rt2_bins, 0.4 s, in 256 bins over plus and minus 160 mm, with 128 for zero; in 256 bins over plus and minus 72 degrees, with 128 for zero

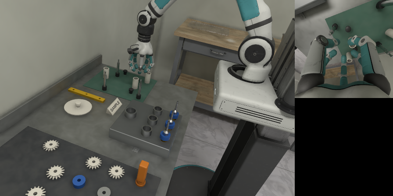R 522 -103 150, 0 0 -100, 28 -96 0, 44, tips 0 -30 147, 28 -9 146, 17 24 146, -18 24 147, -28 -9 146. Base. Camera 274 879 638, 15 -82 -54, -95 -27 15

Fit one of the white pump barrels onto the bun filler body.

0 148 97 95 128 128 128 184 128 128 128 128 128 128 128 128 128 128 128 128 128 128 128 128 128 128
